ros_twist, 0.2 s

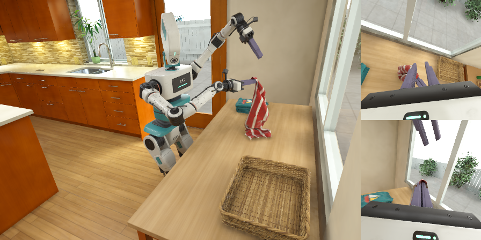R 574 159 1167, 52 86 -3, 86 -51 4, 2. L 593 185 1316, 61 -9 -79, 41 -82 41, 28. Base. Camera 1033 -1164 1558, -57 71 -42, 80 59 -8

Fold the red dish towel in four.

right_twist: {linear: {x: 0.016, y: -0.096, z: 0.094}, angular: {x: -0.52, y: -0.23, z: -0.21}}
right_gripper: {position: 0.000}
left_twist: {linear: {x: -0.048, y: 0.104, z: -0.044}, angular: {x: 0.03, y: -0.21, z: -0.36}}
left_gripper: {position: 0.033}
cmd_vel: {linear: {x: 0.000, y: 0.000}, angular: {z: 0.00}}
